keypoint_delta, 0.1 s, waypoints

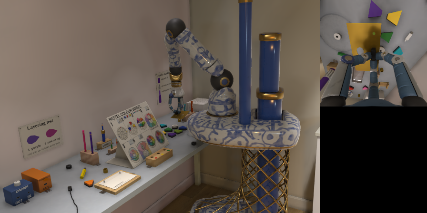R 69 524 1840, -1 100 1, -62 -1 78, 6, tips 0 -12 144, 9 6 144, -8 5 143. Base. Camera 644, -2 26 97, 100 6 0

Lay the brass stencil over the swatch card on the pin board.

R518497466505500493497500502t500521487i476484481m523487482 B500500500
